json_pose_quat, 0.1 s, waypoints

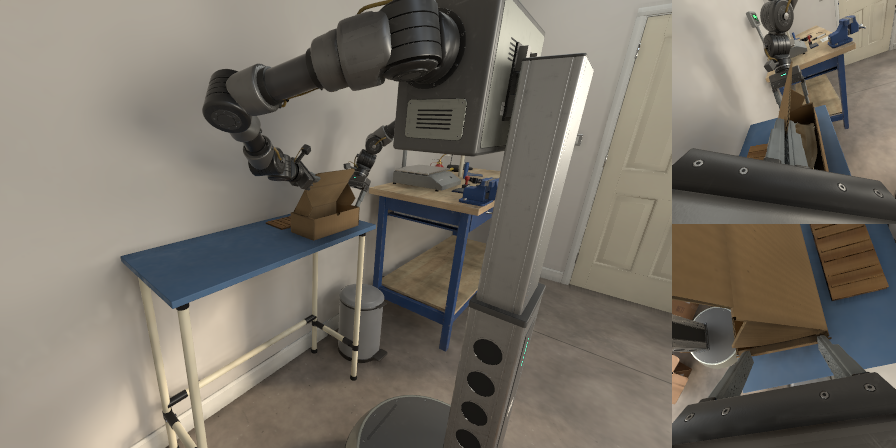R 603 -279 91, 1 51 -86, 100 -2 0, 90. L 570 -37 229, 17 -94 -28, -82 2 -58, 2. Base. Camera -235 777 431, 62 -72 -31, -75 -66 3
{"right": {"position": [0.603, -0.279, 0.091], "rotation": [0.185, -0.688, -0.676, -0.191], "gripper": 0.090}, "left": {"position": [0.570, -0.037, 0.229], "rotation": [0.219, 0.421, -0.681, 0.559], "gripper": 0.002}, "base": [0.000, 0.000, 0.000]}

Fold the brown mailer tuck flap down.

{"right": {"position": [0.603, -0.279, 0.084], "rotation": [0.181, -0.690, -0.675, -0.188]}, "left": {"position": [0.568, -0.037, 0.226], "rotation": [0.212, 0.410, -0.685, 0.564], "gripper": 0.000}}
